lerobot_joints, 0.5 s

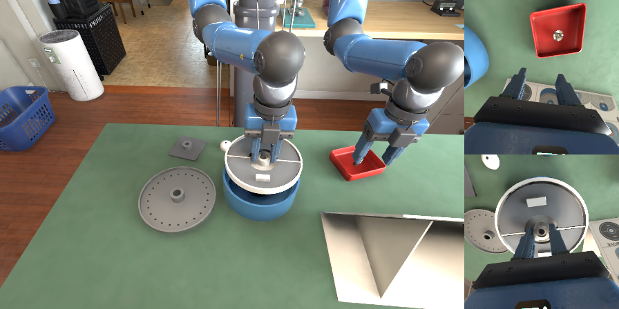R joints -26 30 76 0 -106 26, 553 14 138, 0 0 -100, 0 100 0, 31. L joints 7 17 92 0 -110 -8, 529 273 119, 0 -1 -100, 1 100 -1, 60. Torso joints 764. Base. Camera 915 -42 524, -68 -3 -73, -5 100 1
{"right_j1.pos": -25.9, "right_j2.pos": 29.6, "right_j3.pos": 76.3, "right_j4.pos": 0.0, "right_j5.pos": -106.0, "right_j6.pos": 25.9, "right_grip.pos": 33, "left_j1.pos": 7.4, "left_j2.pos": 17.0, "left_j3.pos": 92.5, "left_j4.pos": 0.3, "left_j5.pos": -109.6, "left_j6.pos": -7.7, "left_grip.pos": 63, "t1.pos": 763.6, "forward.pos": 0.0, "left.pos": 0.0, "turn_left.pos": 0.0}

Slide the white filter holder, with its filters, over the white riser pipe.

{"right_j1.pos": -25.9, "right_j2.pos": 28.6, "right_j3.pos": 68.4, "right_j4.pos": 0.0, "right_j5.pos": -97.0, "right_j6.pos": 26.0, "right_grip.pos": 23, "left_j1.pos": 7.4, "left_j2.pos": 16.9, "left_j3.pos": 92.5, "left_j4.pos": 0.3, "left_j5.pos": -109.6, "left_j6.pos": -7.7, "left_grip.pos": 63, "t1.pos": 763.7, "forward.pos": 0.0, "left.pos": 0.0, "turn_left.pos": 0.0}
